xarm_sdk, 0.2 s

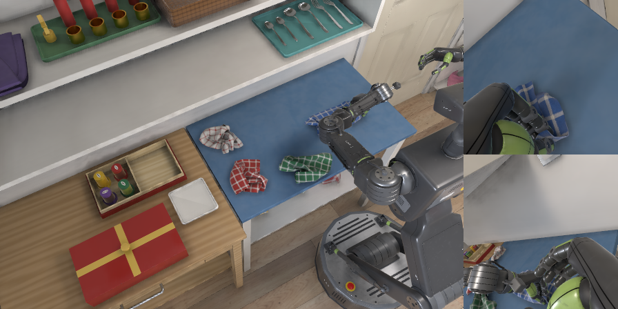R 409 -330 1062, -24 91 -34, 97 26 1, 40, tips 15 19 124, 21 74 125, 4 75 126, -12 75 122, -28 77 109. L 473 -120 825, -18 -3 -98, -98 -6 18, 0, tips 16 -37 125, 21 -51 126, 4 -49 127, -13 -47 122, -28 -49 109. Base. Camera -269 856 2206, 50 -21 -84, -45 -89 -4
right.set_servo_cartesian([408.6, -329.8, 1062.2, 178.8, -70.1, 106.3])
right.set_gripper_position(358)
right.move_thumb(15.1, 19.2, 124.1)
right.move_index(20.7, 74.4, 125.1)
right.move_middle(3.7, 74.8, 125.6)
right.move_ring(-12.4, 75.0, 121.5)
right.move_little(-27.8, 76.9, 108.9)
left.set_servo_cartesian([472.9, -120.1, 825.4, 169.7, -0.9, -86.3])
left.set_gripper_position(0)
left.move_thumb(15.9, -37.1, 125.3)
left.move_index(21.0, -50.8, 125.8)
left.move_middle(4.4, -49.5, 126.5)
left.move_ring(-12.5, -46.7, 121.9)
left.move_little(-27.9, -49.1, 109.3)
base.move(0.0, 0.0, 0.0)

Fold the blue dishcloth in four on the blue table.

right.set_servo_cartesian([408.6, -330.0, 1062.2, 178.7, -70.1, 106.3])
right.move_thumb(15.0, 19.3, 124.2)
right.move_middle(3.7, 74.9, 125.6)
right.move_ring(-12.9, 75.3, 121.2)
left.set_servo_cartesian([471.5, -120.0, 826.3, 169.7, -0.8, -86.3])
left.move_thumb(16.5, -55.2, 119.2)
left.move_index(19.9, -40.5, 121.7)
left.move_middle(3.9, -43.5, 123.9)
left.move_ring(-12.5, -46.6, 121.9)
base.move(0.1, -0.2, 0.0)
